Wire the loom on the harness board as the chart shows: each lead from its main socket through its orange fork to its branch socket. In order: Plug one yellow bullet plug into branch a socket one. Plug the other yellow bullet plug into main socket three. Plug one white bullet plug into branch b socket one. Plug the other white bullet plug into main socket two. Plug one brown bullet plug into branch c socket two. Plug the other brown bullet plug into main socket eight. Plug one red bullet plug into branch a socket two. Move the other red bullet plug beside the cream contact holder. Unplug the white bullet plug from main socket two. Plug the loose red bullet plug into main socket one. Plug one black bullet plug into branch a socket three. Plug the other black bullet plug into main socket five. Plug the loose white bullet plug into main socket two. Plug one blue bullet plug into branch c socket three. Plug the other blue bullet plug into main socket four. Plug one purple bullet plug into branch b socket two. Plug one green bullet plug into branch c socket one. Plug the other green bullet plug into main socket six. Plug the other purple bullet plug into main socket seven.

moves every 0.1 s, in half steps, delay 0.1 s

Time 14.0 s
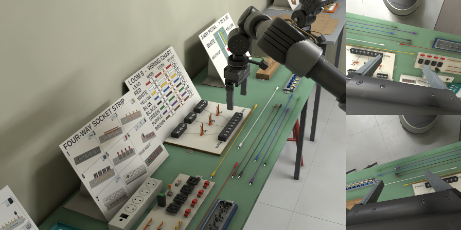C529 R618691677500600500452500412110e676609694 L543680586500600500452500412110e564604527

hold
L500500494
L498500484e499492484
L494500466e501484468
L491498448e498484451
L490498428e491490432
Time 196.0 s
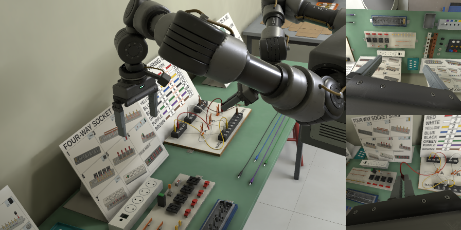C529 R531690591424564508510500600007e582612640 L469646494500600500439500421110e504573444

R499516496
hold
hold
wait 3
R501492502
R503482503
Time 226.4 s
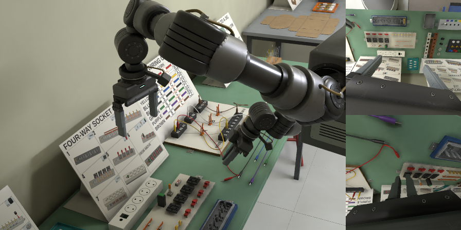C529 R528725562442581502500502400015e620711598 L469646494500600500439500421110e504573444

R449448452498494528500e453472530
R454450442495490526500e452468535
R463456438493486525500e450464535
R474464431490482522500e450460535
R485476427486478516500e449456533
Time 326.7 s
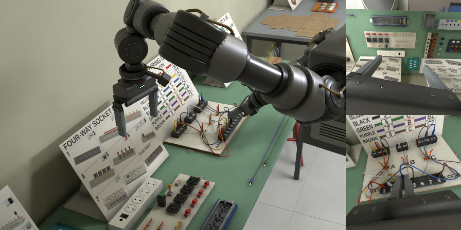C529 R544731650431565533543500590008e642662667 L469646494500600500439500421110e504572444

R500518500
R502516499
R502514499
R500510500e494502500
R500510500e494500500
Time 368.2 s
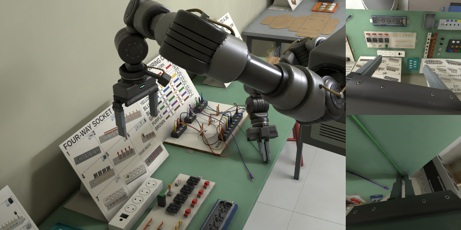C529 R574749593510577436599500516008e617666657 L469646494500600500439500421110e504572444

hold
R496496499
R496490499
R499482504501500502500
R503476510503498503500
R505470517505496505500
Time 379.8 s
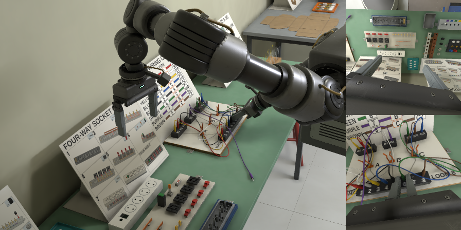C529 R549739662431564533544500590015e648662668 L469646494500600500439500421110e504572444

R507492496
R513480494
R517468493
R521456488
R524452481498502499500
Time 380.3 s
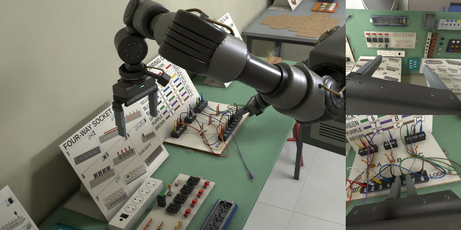C529 R552734660431564533544500590015e652658670 L469646494500600500439500421110e504572444

R521448473493504496500
R517448466490508493500
R515456456485510490500
R508464450482512487500e438458509
R503476445479516483500
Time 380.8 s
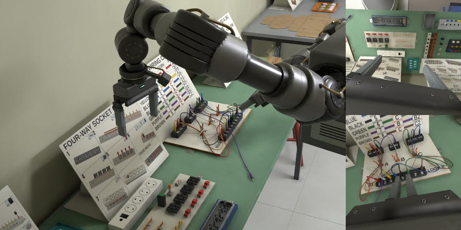C529 R557722652436571531549506587015e649650672 L469646494500600500439500421110e504572444

R502486441476518480500
R500494435473520479500
R500496435473522479500
R500496434473522479500e392460473
R500498434473522477500e400446470
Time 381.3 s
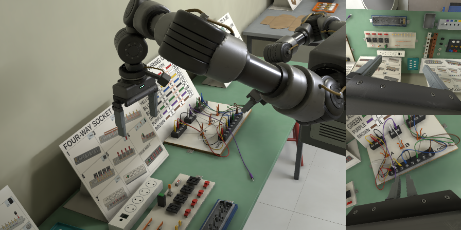C529 R558718636453585523564515576015e623641669 L469646494500600500439500421110e504572444

R499500432473522477500e408436470
R499502430473520479500e427454471
R500506429471520479500e446480472
R500506429471520479500
R499506432471520479500
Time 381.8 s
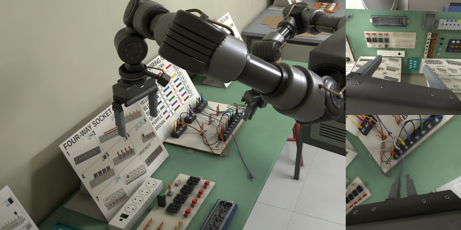C529 R558719618472596507579519558015e605633662 L469646494500600500439500421110e504573444

R499508432472520481500
R499512430472520481500
R498512428472520481500
R499512430474520481500
R499512430474520481500
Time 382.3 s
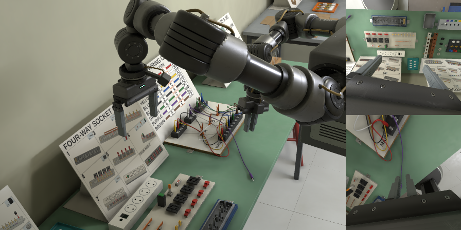C529 R557721600489598486591516538015e598638656 L469646494500600500439500421110e504572444

R499516430472520481500
R497518432472518481500
R498520436474518482500
R497522440477518484500
R498524451480514487500
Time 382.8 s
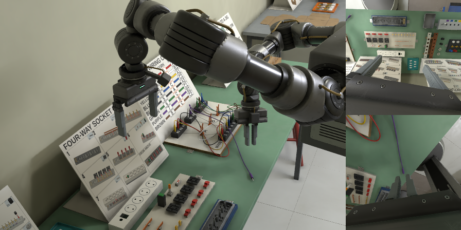C529 R557726583501594465598506519015e595648651 L469646494500600500439500421110e504572444

R499524459483510490500
R497522470488508493500
R498518480492506494500
R499514490495504497500
R501510496
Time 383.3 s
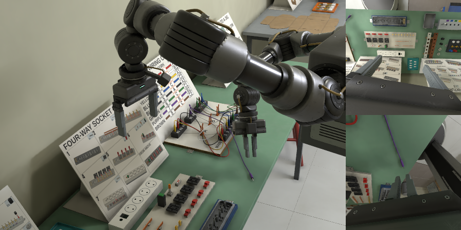C529 R556731574505588454599500511015e595655647 L469646494500600500439500421110e504572444

hold
hold
R500500500
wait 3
R500506500496498499500
R499512498491498498500
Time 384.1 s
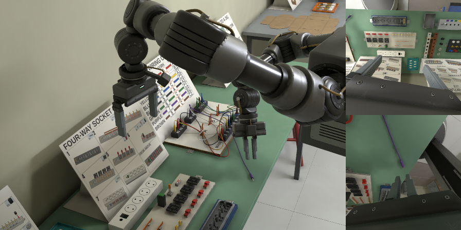C529 R556732574505588453599500510015e595656647 L469646494500600500439500421110e504572444

R501524498485498498500
R501532496480496497500
R501542496479494498500e508528491
R500544492480494497500
R502542491487496498500
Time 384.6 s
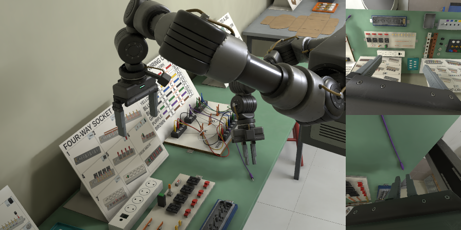C529 R556740573509580440599500514015e597663646 L469646494500600500439500421110e504572444

R501538489492498500500
R500528494
R501520498
R500514500
hold
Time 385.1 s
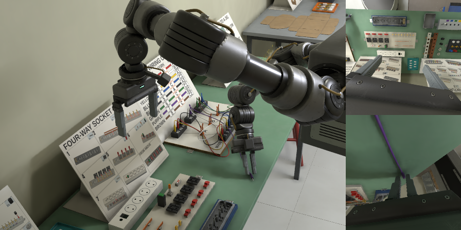C529 R556748571510577436599500516015e598667643 L469646494500600500439500421110e504572444

R500504500
hold
R500502500500500500485
hold
hold
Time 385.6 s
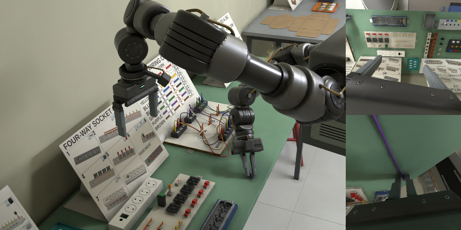C529 R556749571510576436599500516008e598667643 L469646494500600500439500421110e504572444

hold
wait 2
R499496498
R500490500
R501482504
R500476508502498501500
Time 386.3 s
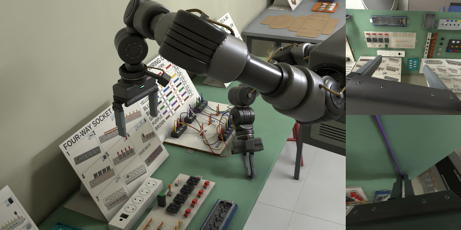C529 R556747571510577436599500516008e598667644 L469646494500600500439500421110e504572444

R503470518505496505500
R504466528509494508500
R507462538512490511500
R507458548514488513500
R508454558517486516500
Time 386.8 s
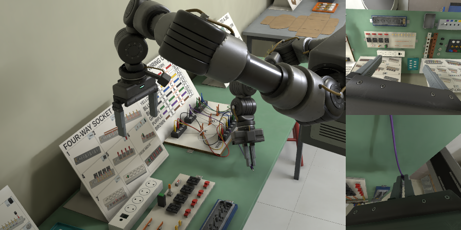C529 R557739578508582443598506521008e600658650 L469646494500600500439500421110e504572444

R511452566520484519500
R510448572523482521500
R513444575523482521500
R511438576523482521500
R513432575523482523500e536424538
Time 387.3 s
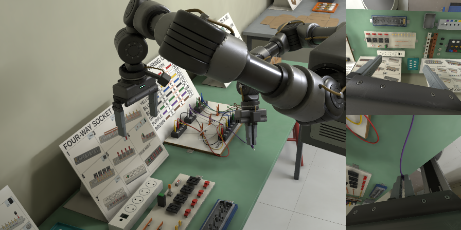C529 R560725596499591459591517537008e607642661 L469646494500600500439500421110e504572444

R512424571523482521500
R512416569523482521500
R512412569523482521500
R512414569523482521500
R512416571523482521500
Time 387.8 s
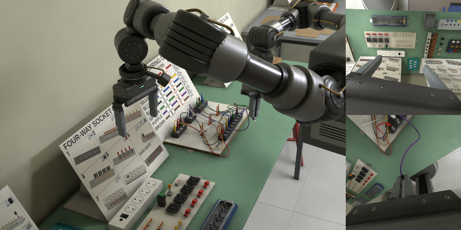C529 R563705614486596477580525555008e619623669 L469646494500600500439500421110e504572444

R513420573523482521500
R515424573523482521500
R515430573523482521500
R515436575523480523500
R516440577523480523500e586470511
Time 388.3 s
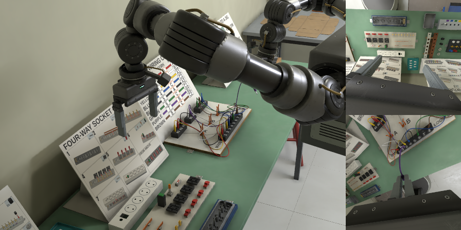C529 R566685633470595493564526572008e637611674 L469646494500600500439500421110e504572444

R516448579524482524500
R517454580526482524500
R516460585526482524500
R517466589523482523500
R521476594523480523500
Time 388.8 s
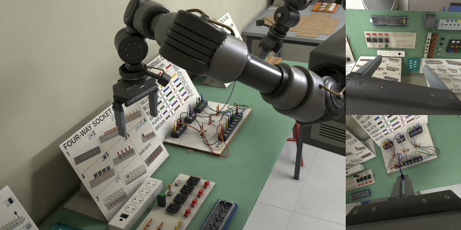C529 R570672654450587506545520587008e662611675 L469646494500600500439500421110e504572444

R522482598523480523500
R520486600524482524500
R520492598523484523500
R519498588520486519500
R516500579517486516500
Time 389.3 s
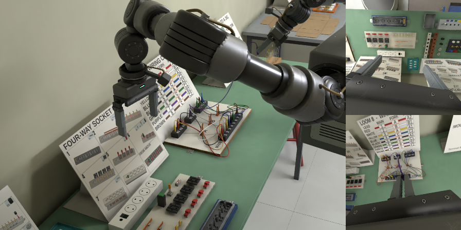C529 R575669679433573513528508596008e684620671 L469646494500600500439500421110e504572444

R514500563515490515500
R510500551512492511500
R508500535509494508500
R505500524505496505500
R503500512
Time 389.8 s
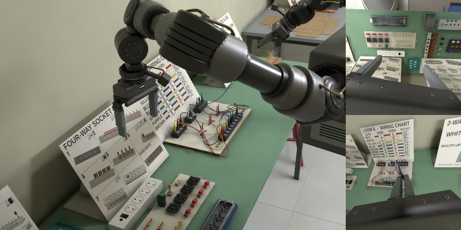C529 R578669693425565514519501598008e691623669 L469646494500600500439500421110e504572444

hold
hold
hold
hold
R500506500
R501514502
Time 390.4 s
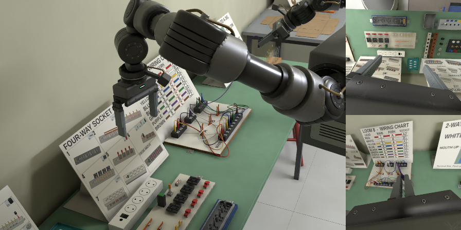C529 R579669694425565514519500598008e691623669 L469646494500600500439500421110e504572444

R502526506
R503534510501500502500
R503546512
R506552513e499508502
R505554511e497506503
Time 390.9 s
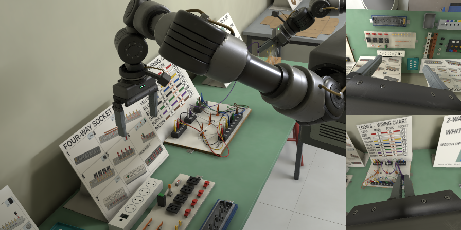C529 R579679696425564514519500598008e691625669 L469646494500600500439500421110e504572444

R505552511
R503550512
R503548512
R503542512
R505534509
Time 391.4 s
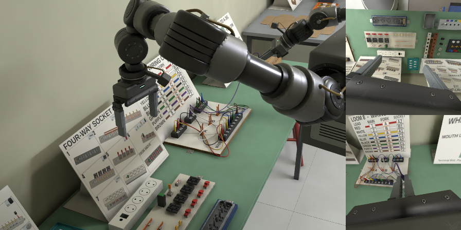C529 R580692699425564514519500598008e689628670 L469646494500600500439500421110e504572444

R504524507
R503516503
R501508502
hold
hold
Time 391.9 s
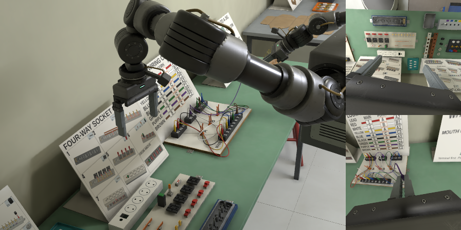C529 R581696700425564515519500598008e689629670 L469646494500600500439500421110e504572444

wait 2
R497508503500502500500
R492518509500504500500
R485532513500510500500
R479542512500514500500
R470552503500518500500
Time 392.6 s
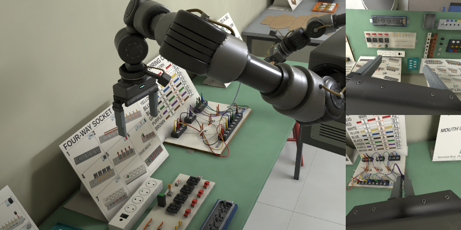C529 R578701702426564519525500597008e684632671 L469646494500600500439500421110e504572444

R462554490500520500500
R456550469500520500500
R452542449500518500500
R450532427500516500500e446524507
R450524414500512500500
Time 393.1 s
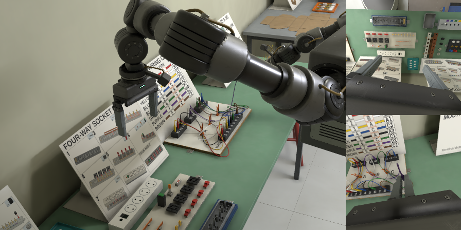C529 R566714693430564530540500592008e672639673 L469646494500600500439500421110e504572444

R451522408500508500500
R454528411
R457532423
R465536437
R474542453
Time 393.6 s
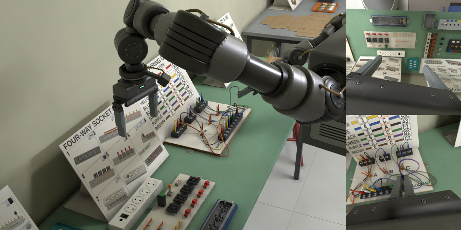C529 R555721672431565533543500590008e658648673 L469646494500600500439500421110e504572444

R482546468e466532491
R488544481e475526493
R493536491e483522492
R499530498e492518494
R500524500
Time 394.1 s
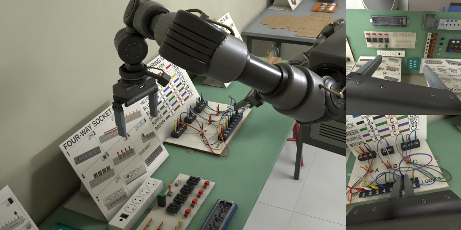C529 R552731667431565533543500590008e652654671 L469646494500600500439500421110e504572444

R502520499
R502518499
R500516500
R500512500
R500510500
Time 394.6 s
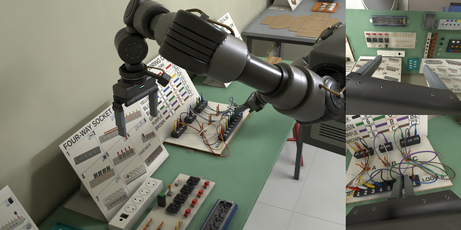C529 R552735668431564533543500590008e652657670 L469646494500600500439500421110e504572444

R502510499500500500500
R501510498
hold
hold
hold
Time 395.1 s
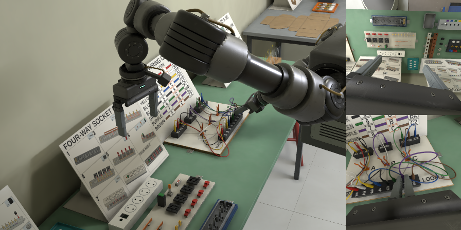C529 R552736668430563534544500590007e652658670 L469646494500600500439500421110e504572444

R502514499
R502520499
R502522499499500496500
R502524499
R502526499496500495500
R504526499
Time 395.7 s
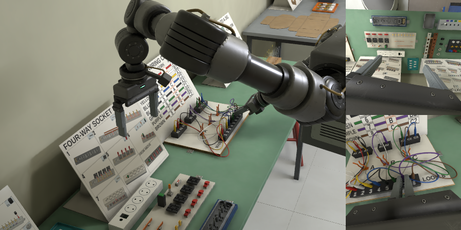C529 R552738668430563534544500590008e651660669 L469646494500600500439500421110e504572444

R504520499
hold
hold
hold
R502510499499498496500
R502502499499498496510
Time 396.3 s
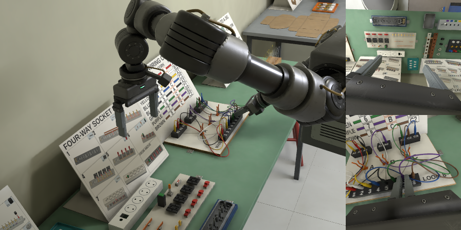C529 R552739668430563534544501590008e651660669 L469646494500600500439500421110e504572444

R502500499499500498507
hold
hold
hold
R503496497
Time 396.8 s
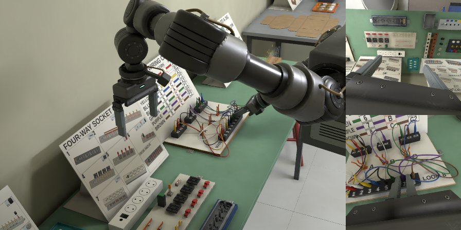C529 R552739667431564533544500590015e651659669 L469646494500600500439500421110e504572444

R507490496
R513480494
R516468491
R521454486500498500500
R524442481
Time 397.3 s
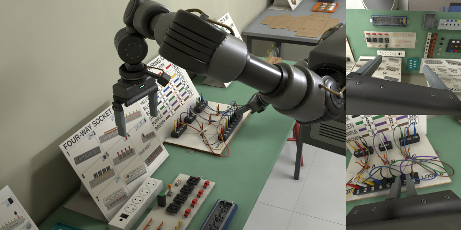C529 R555734666431564533544500590015e656656671 L469646494500600500439500421110e504572444

R521432473500496500500e527458513
R519426465501494502500
R515424456501492502500
R508424450501490502540
R502430449501490502540
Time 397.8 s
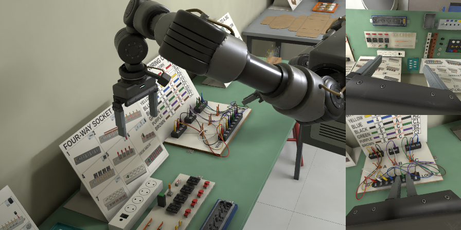C529 R560715657429563530539500592015e662646673 L469646494500600500439500421110e504572444

R500442450501490502540
R497456455501490502540
R496466464501492502540
R497474476501494502540
R499484484500496500532
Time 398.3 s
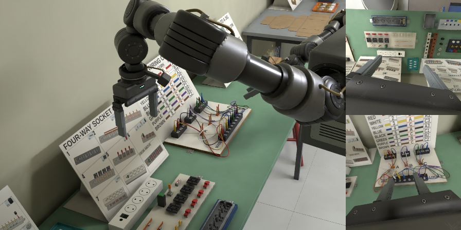C529 R560703646425561525532500595066e660642674 L469646494500600500439500421110e504572444

R500492492
hold
hold
hold
hold
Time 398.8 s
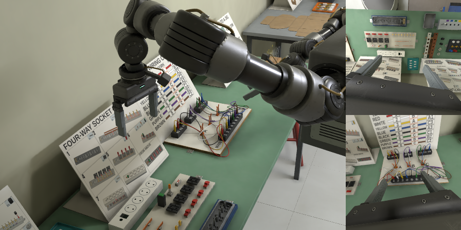C529 R560701645425562524531500595091e659641675 L469646494500600500439500421110e504572444

hold
hold
hold
hold
hold
